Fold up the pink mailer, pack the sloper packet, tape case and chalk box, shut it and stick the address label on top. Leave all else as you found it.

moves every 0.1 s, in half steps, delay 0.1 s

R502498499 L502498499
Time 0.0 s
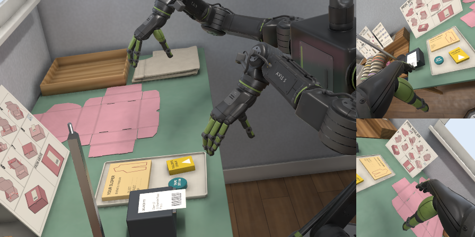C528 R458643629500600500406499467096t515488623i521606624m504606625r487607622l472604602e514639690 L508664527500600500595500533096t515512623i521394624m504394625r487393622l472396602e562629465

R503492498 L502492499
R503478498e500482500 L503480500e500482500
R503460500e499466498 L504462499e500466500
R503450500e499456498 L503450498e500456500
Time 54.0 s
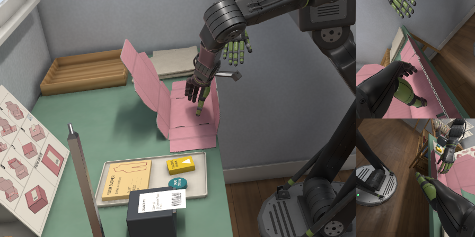C528 R536687725507599507474509404028t556604574i526641600m505653602r483640604l460623585e581598791 L490698651469595500500500400082t515502625i523407626m504404625r488403622l472404607e515602571

R502498499 L555498506e504510495
L547498499i500499500e510520483
L546498498
L547498499
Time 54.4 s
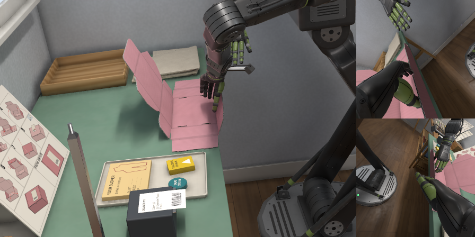C528 R536687725507599507474509404028t556604574i526641600m505653602r483642602l460623585e581598791 L503698654475597500501500400083t515502624i521405625m504404625r488403622l472404607e515604571

L542498499
L527498499
L502498496
L462496483499498508500
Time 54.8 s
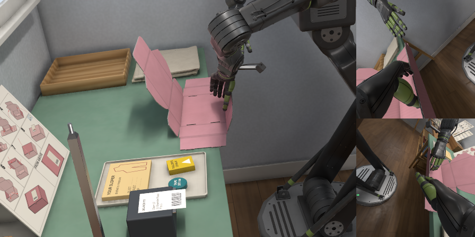C528 R536687725507599507474509404028t556604574i526641600m505653602r483642602l460623585e581598791 L511698655475597500500500400084t515502624i521404625m504404625r488403622l472404607e517608567

L430492470499496516500
L414496462500496523500
L418508462499496526500
L448528474
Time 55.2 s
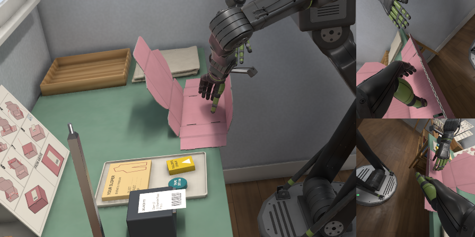C528 R536687725507599507474509404028t556604574i526641600m505653602r483642602l460623585e581598791 L498697650466594499503500400084t515502624i521404625m504404625r488403622l472404607e518607564

L477538490
L494526499
hold
hold
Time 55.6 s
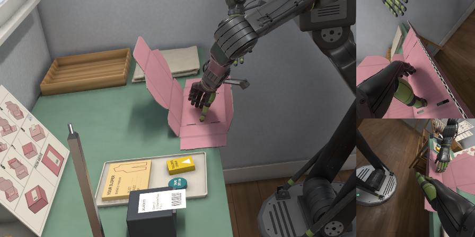C528 R536687725507599507474509404028t556604574i526641600m505653602r483642602l460623585e581598791 L490702647460591500503501400084t515502624i519404625m504404625r488403622l472404607e520612563

Li502500500
Ri501501498 Li503500500
Rt500497504i501500500m500489511r500500499
Rt497491511i502488510m500445525r501470517l501490509 Li503500501
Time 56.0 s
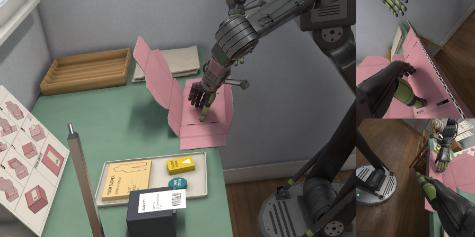C528 R536687725507599507474509404028t556604574i526641600m505653602r483642602l460623585e581598791 L490702647459591500503502400084t515503624i519404625m504404625r488403622l472404607e520612563

Rt492484516i502478517m500399502r505418510l507450520 Lt500499500i503500501
Rt483480515i503479514m501402453r507399469l516418497 Li503500501
Rt481483510i501485508m501442442r506430442l517428460
Rt486491505i501495502l516464453 Li503500500
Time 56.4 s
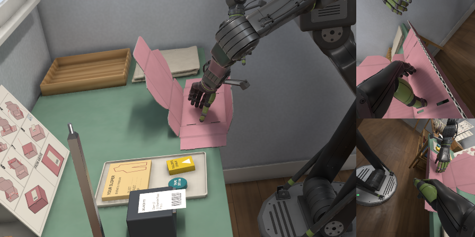C528 R536687725507599507474509404000t547589590i528618618m505553607r488561612l463572604e581598791 L490702647459591501503502400084t515503624i520404626m504404625r488403622l472404607e521612563

Rt494496501i500498500m500499490l505495470
Rt499497501i500499500m500501494l500500493 Li504500500
R498502497502502499500t500498500i500501499r500501495l500501496 Lt500499501
R488508491507508500500l500501498
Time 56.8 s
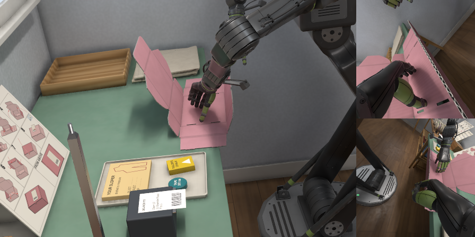C528 R536687725507599507474509404000t533580594i528608623m505539567r491537563l478537557e581598791 L490702647459591501503502400084t515503624i521404625m504404625r488403622l472404607e521612563

R476516485514516502500
R471518482518520501500t499499500 Lt500499500
R469520479517520502500
R469534466511514502500
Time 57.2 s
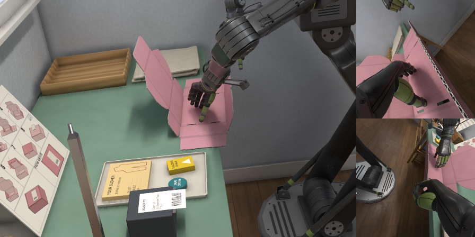C528 R532690723508599515464517408000t533578595i528606624m505540564r491538559l478537555e581610790 L490702647459591501504502400084t515502625i521404625m504404625r488403622l472404607e521612563

R465544457
R442528479
R419508506
R432500509499500498500
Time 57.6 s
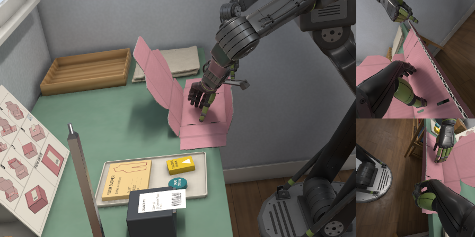C528 R523697717509598519458521412000t533578595i528606624m505540564r491538559l478538555e578630783 L490702647459591501504502400084t515502625i521404625m504404625r488403622l472404607e521612563

R454500495498502494500
R464498479498504494500i501505497
R464496469497506492500i501505496
R469492463497508490500i501506496
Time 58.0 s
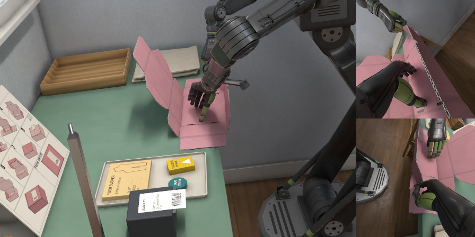C528 R511697716513598518458521412000t533578595i528605624m505540564r491538559l478538555e570636778 L490702647459591501503502400084t515502625i521404625m504404625r488403622l472404607e521612562

R472490456497510490500i501504496
R477488447496510488500i500504496
R486488438496510485500i500502497 Lt501500499i502501501
R501488432495512484500
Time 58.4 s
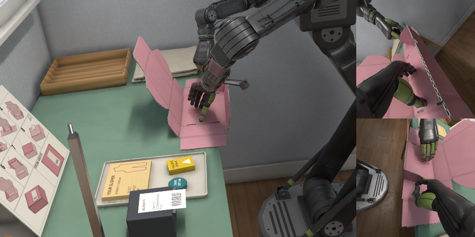C528 R506696707522597514454523414000t533578595i529610620m505540564r491538559l478538555e562643770 L490702647459591501503502400084t515502625i521404625m504404625r488403622l472404607e521612562

R518492431494512485500
R541496439496508491500
R553498450
R537498472i501501500 Lt500500501
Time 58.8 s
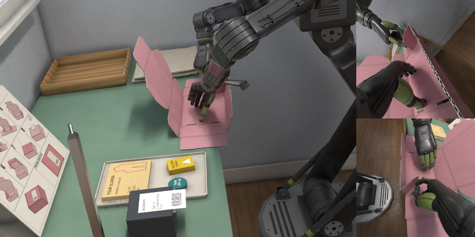C528 R510694693533594508450525417000t533578595i528611618m505540564r491538559l478538555e557648763 L490702647459591501503503400084t515502624i521404626m504404625r488403622l472404607e521612562

R508500497i501500501 Li502501500
R470498533
R450494563501498502500
R463488583503494508500i500497502 Lt501500500
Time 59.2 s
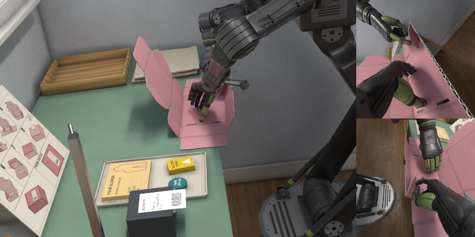C528 R512694692533594508450525417000t533578595i529612619m505540564r491538559l478538555e558649763 L490702647459591501503502400083t515502625i521404626m504404625r488403622l472404607e521612563

R490486583504488515500i499496503
R515488556500484517500i499497502 Li503500500
R529490525498484517500i500500501
R533492510498484517500
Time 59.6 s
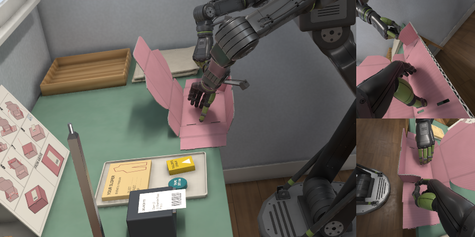C528 R508692707524597511454521414000t533578595i529608621m505540564r491538559l478538555e562641772 L490702647459591501503502400084t515502624i521404626m504404625r488403622l472404607e521612562

R539494505498482517500
R566494495496480521500
R586492478495480524500
R566492448496484518500
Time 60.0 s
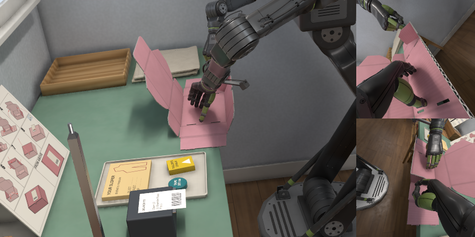C528 R517691708508599511464514408000t533578595i529610622m505540564r491538559l478538555e572635779 L490702647459591501503502400084t515502624i521404625m504404625r488403622l472404607e521612563

R526494428498488511500
R478498441499494506500
R446498468
R446496488
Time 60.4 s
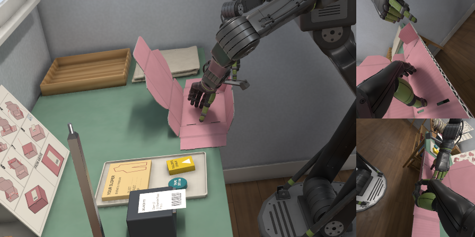C528 R523690697497599510471509405000t533578595i529610622m505540564r491538559l478538555e573640776 L490702647459591501503502400084t515502624i521404625m504404625r488403622l472404607e521613563

R460494497 Li502501500
R480496500
R498498504i499501499
R530500513i498502499
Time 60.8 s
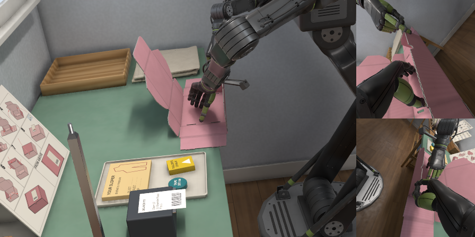C528 R514689695497599510472509405000t533578595i530609622m505540564r491538559l478538555e567643772 L490702647459591500503502400084t515502624i521404625m504404625r488403622l472404607e521612563

R550500530499504498500i497502499
R539498561498510491500i499500500
R509496578500518483500 Li503501501
R470498560501524482500i501499501
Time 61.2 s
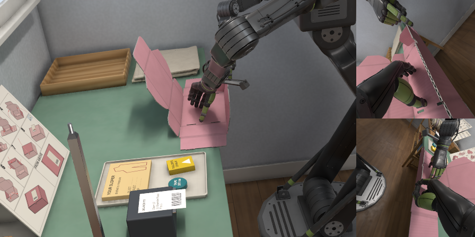C528 R522689702500600509469509405000t533578595i528611621m505540564r491538559l478538555e574635779 L490702647459591500504502400084t515502624i521404625m504404625r488403622l472404607e520612563

R443502531501528482500
R430502518501530482500 Li503501501
R428502517501530482500
R426500528501528484500
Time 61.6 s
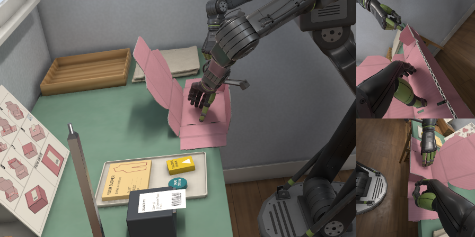C528 R512690712516598508452515414000t533578595i529610622m505540564r491538559l478538555e570634779 L490702647459591501503502400084t515502624i521404626m504404625r488403622l472404607e521612563

R426498541500528487500
R425494554499530488500 Li503501500
R423494554500528490500
R417500536500524493500
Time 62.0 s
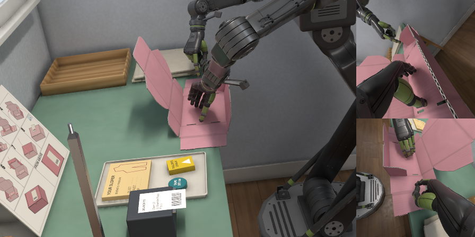C528 R496689720528596502436520426000t533578595i529610622m505540564r491538559l478538555e562637775 L490702647459591501503502400083t515502624i521404626m504404625r488403622l472404607e521612562

R413506511499520496500
R408510492500516497500
R417514480502512499500
R458532461502508499500
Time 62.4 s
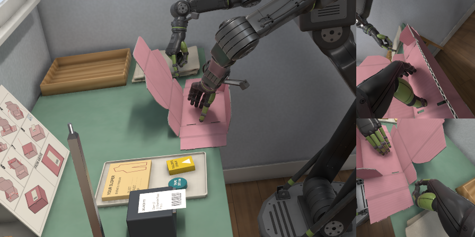C528 R478691724533594496427523436000t533578595i529610622m505540564r491538559l478538555e549640766 L490702647459591501503502400084t515502624i521404625m504404625r488403622l472404607e521612562

R508544451
R559532473 Lt499500500
R584508499
R574498502502504503500
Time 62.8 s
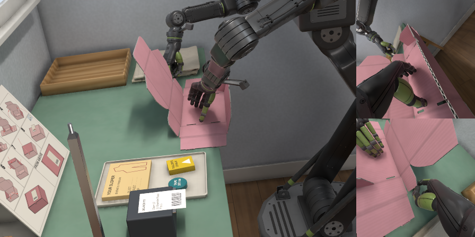C528 R477698716534594496425525439000t533578595i529610622m505540564r491538559l478538555e548644762 L490702647459591501503502400084t515502624i521404625m504404625r488403622l472404607e521612563

R553498487501506502500i500500499
R542498473501510502500
R539498463502512503500
R536494455502514503500i501500500 Lt501500500
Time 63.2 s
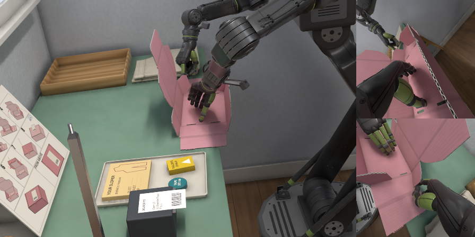C528 R490697714532595495421524443000t533578595i528609621m505540564r491538559l478538555e559644768 L490702647459591501503503400084t514503624i521404625m504404625r488403622l472404607e521613562

R533490447504516505500i501501500
R528488434504518505500
R520486424505520504500i501500500
R504490419506522505500i501501500
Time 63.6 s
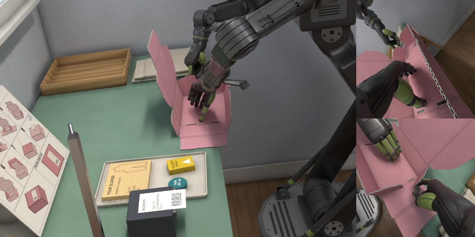C528 R497696703528596494414522454000t533578595i528609621m505540564r491538559l478538555e562647767 L490702647459591501503503400084t514503624i521404625m504404625r488403622l472404607e521613562

R484492422506522505500
R459496436502514503500
R447496453 Lt501500500
R463498475i501502499
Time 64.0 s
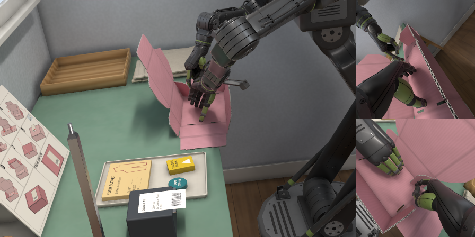C528 R493695688524597493408521468000t533578595i529609622m505540564r491538559l478538555e556654755 L490702647459591501503503400084t514502624i521404625m504404625r488403622l472404607e521613563

hold
Lt502500500
hold
hold
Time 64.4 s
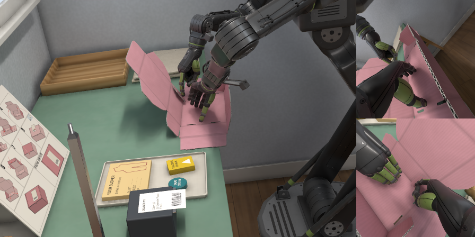C528 R489695684524597494408521468000t533578595i529610621m505540564r491538559l478538555e552655751 L490702647459591501503502400084t515502624i521404625m504404625r488403622l472404607e521612563

Ri500502500
Li502502500
R500500503
Ri500503499
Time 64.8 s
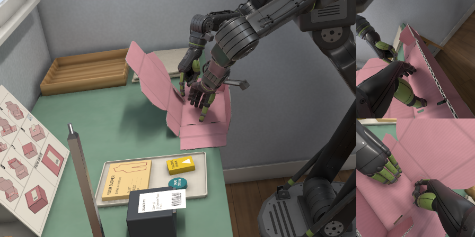C528 R489695684524597493408521468000t533578595i529610622m505540564r491538559l478538555e552655751 L490702647459591501503502400084t515502624i521404625m504404625r488403622l472404607e521612563

R501498502
hold
Ri500502499
Li502502501
hold
R520498517i499501499 Lt502499501
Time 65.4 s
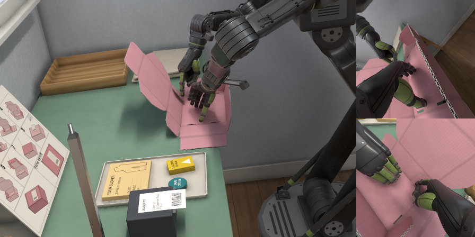C528 R489695685524597493408521468000t533578595i530612621m505540564r491538559l478538555e552655751 L490702647459591501503502400084t515503624i521404625m504404625r488403622l472404607e521612563

R550496543
R552492571499494498500
R526488593496482495500i500497500 Li502503501
R509484591494474499500i500497501
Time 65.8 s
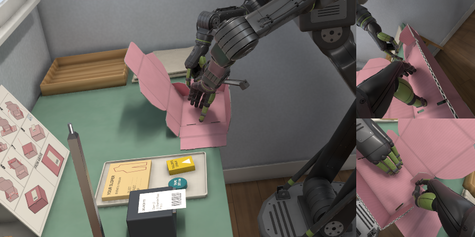C528 R496694693524597494408521466000t533578595i529613620m505540564r491538559l478538555e559652760 L490702647459591501503502400084t515502625i521404625m504404625r488403622l472404607e520612563

R508480574496470508500 Lt502500500
R512478559497470512500
R510478550494470515500 Lt502499499
R507482545492472516500
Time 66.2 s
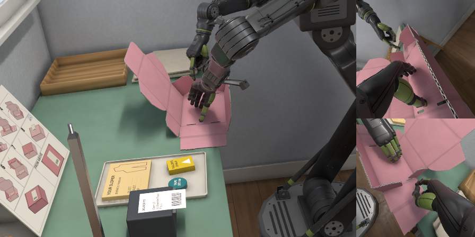C528 R498690710521598496417516447000t533578595i529610621m505540564r491538559l478538555e566641773 L490702647459591501503502400084t515503625i521404626m504404625r488403622l472404607e521612563

R501482542490472517500
R499482538488474517500
R499484536486474518500 Li503502500
R501484537488474517500
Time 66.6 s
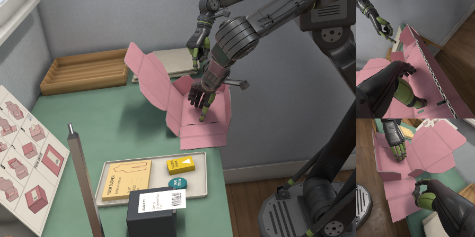C528 R498686719510599492428501430000t533578595i529610621m505540564r491538559l478538555e573631781 L490702647459591501503502400084t515502624i521404626m504404625r488403622l472404607e521612563

R499484538488474517500 Lt501499501
R498488527491480514500
R498494511
hold
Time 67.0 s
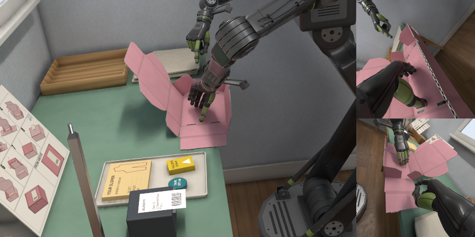C528 R498683726499599484442487419000t533578595i529610621m505540564r491538559l478538555e577626784 L490702647459591501503502400084t515503624i521404625m504404625r488403622l472404607e521612563

hold
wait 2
Li502501501
R502496496
hold
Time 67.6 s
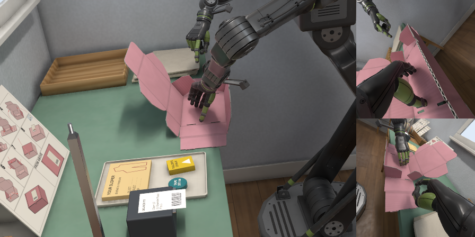C528 R497683726499599484443486419000t533578595i529610621m505540564r491538559l478538555e577626784 L490702647459591501503502400083t515502625i521404625m504404625r488403622l472404607e521612563

R502498496
Lt500499500i503501501
hold
R490496500497498502500
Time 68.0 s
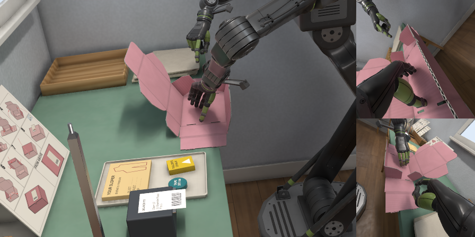C528 R498683726499599484443486419000t533578595i529610621m505540564r491538559l478538555e577626784 L490701647459591501503502400083t515502625i521404626m504404625r488403622l472404607e521612563

R455484504490494507500 Li503501500
R418474507484490512500
R402486506482490513500 Lt501500500
R403504501482490513500
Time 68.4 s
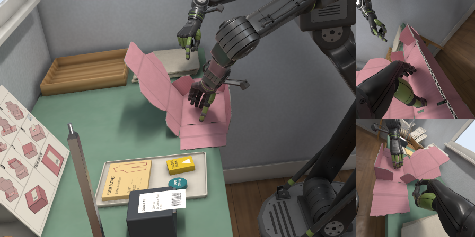C528 R486680727494597475449476418000t533578595i529610621m505540564r491538559l478538555e572632781 L490702647459591501504502400083t515502624i521404626m504404625r488403622l472404607e521612562

R405526497484492512500 Lt501500500i503501500
R408540494486492511500 Lt500499500
R417542493487494510500 Lt499500500
R425538494489496508500 Lt500499500
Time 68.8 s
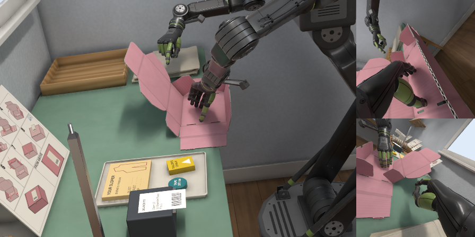C528 R465686726489592463457462418000t533578595i529610621m505540564r491538559l478538555e554643767 L490702647459591501503502400083t515502624i521404625m504404625r488403622l472404607e521612563

R447528473492496506500 Lt500499500
R478510431 Lt501500500
R510484424
R539456453e548508537
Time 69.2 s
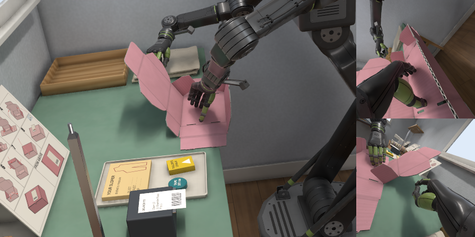C528 R456690716487590458460456419000t533578595i529610621m505540564r491538559l478538555e542645754 L490702647459591501503502400084t515502624i521404625m504404625r488403622l472404607e521612562

R554442482500502500500e555494553
R556450495
R550456497
R549460498
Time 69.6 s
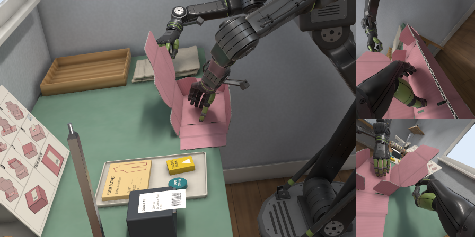C528 R467680712486590458460456420000t533578595i529610621m505540564r491538559l478538555e552645763 L490702647459591501503502400084t515502624i521404625m504404625r488403622l472404607e521612563

R548466497
R542482496
R528494497 Lt500500501
R512498499
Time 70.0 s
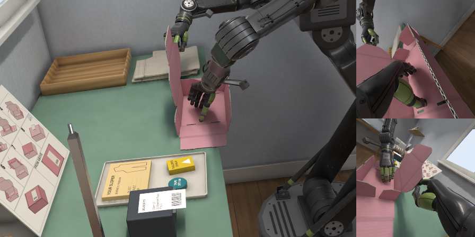C528 R476674711486590458460456420000t533578595i529610621m505540564r491538559l478538555e561643770 L490702647459591501503502400084t515502624i521404625m504404625r488403622l472404607e521612563

R494498499
R480500500
R468502504
R464504512 Lt501500499
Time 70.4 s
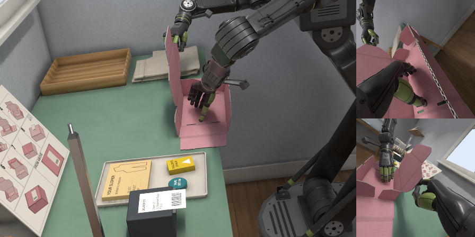C528 R473674712486590458460456420000t533578595i529610621m505540564r491538559l478538555e560643769 L490702647459591501504502400083t515502625i521404625m504404625r488403622l472404607e521612563

R469506536
R480508570
R512508576506502498500 Li502501501
R557508549517508492500
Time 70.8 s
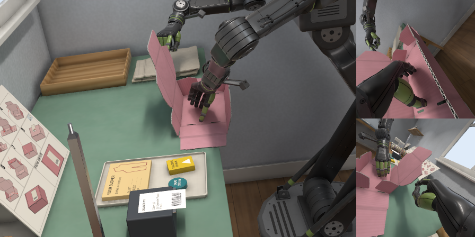C528 R468676722486590458459456420000t532578595i529610621m505540564r491538559l478538555e555643767 L490702647459591501503502400084t515502624i521404625m504404625r488403622l472404607e521612563

R588508516523510487500e576460560
R594512502523508487500e573450557
R592520496519506488500
R590528490513502490500
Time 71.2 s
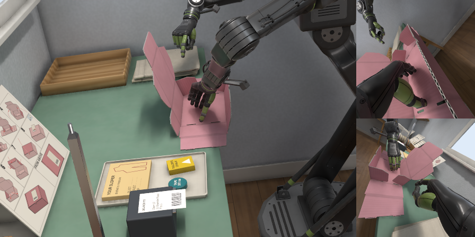C528 R486679727492596474451473417000t533578595i529610621m505540564r491538559l478538555e569635778 L490702647459591501503502400084t515502624i521404626m504404625r488403622l472404607e521613562

R569524488508500494500
R532512493
R506500498 Li503501500
R499498498
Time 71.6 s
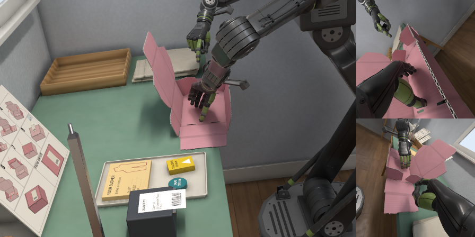C528 R497684726495598478450479416000t532578595i529610621m505540564r491538559l478538555e578629783 L490702647459591501503502400084t515502624i521404626m504404625r488403622l472404607e521612562

hold
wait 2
R500500500
hold
R500498500
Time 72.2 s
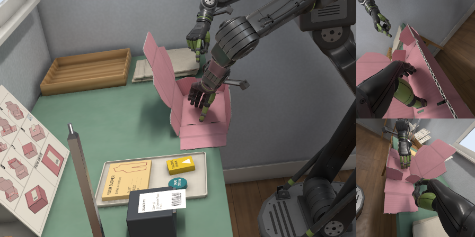C528 R497684726495598478450479416000t533578595i529610621m505540564r491538559l478538555e578629783 L490702647459591501503502400084t515502624i521404625m504404625r488403622l472404607e521612563

R500498500 Lt501500501
hold
hold
Rt505503500i500506498m500499505r500500501
Rt515509497i499513493m500504534r500497515l500499504
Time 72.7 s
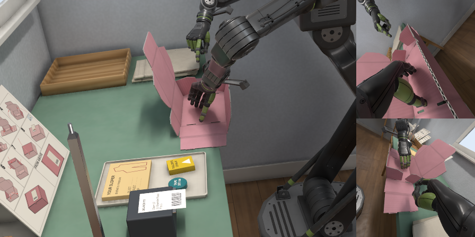C528 R497684726495597478450479416000t533578595i529610621m505540564r491538559l478538555e578629783 L490702647459591501503502400083t515502625i521404625m504404625r488403622l472404607e521612563

Rt520516491i499525484m499546561r497519552l498503529
Rt518521483i498526480m499605538r494573558l488538549 Lt501500499
Rt507519481m499603508r492607523l482578532
Rt502512486r495589488l484581502
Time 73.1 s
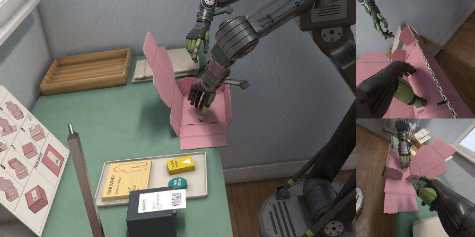C528 R497684726495598478450479416012t557596584i527637604m504610627r486577621l474553598e578629783 L490702647459591501503502400084t515502625i521404625m504404625r488403622l472404607e521612563

Ri500504495r498542477l491550482
Rt500501498i500502497m500510491r499511489 Li503501500
R502500496500498500500m500507493r500504496l500504495
R500510477492492506500t500500501r500502498l500502497
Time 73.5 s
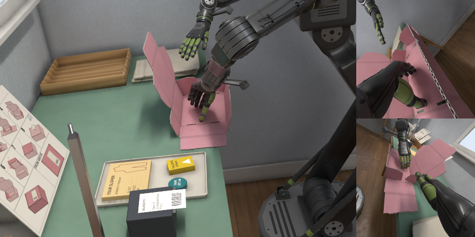C528 R497684726495597478450479416028t555604574i527643597m504651605r482643599l461621587e578629783 L490702647459591501503502400084t515503624i521404625m504404625r488403622l472404607e521612563

R499522458483484510500
R499528448480482513500
R499528448480480513500 Lt500499501i503501501
R499528448480480513500
